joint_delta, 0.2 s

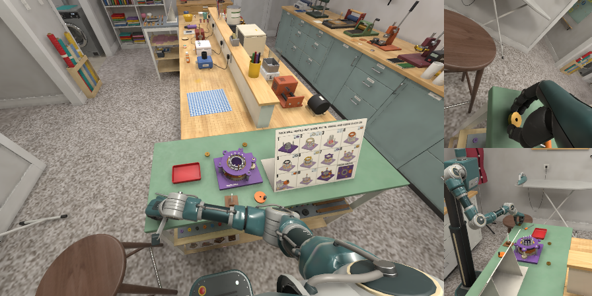R joints 28 10 -72 92 22 -54 12, 386 198 22, 3 3 -100, 49 87 4, 22, tips 15 27 124, 23 63 125, 7 67 126, -10 43 56, -22 42 51. Torso joints 875. Base. Head -10 50. Camera 129 -15 732, 63 -11 -77, -18 -98 0

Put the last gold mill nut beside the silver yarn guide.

R510504507535507464507507t500496500i500505500m500504500r500500500l500500500 B500500500 E500500
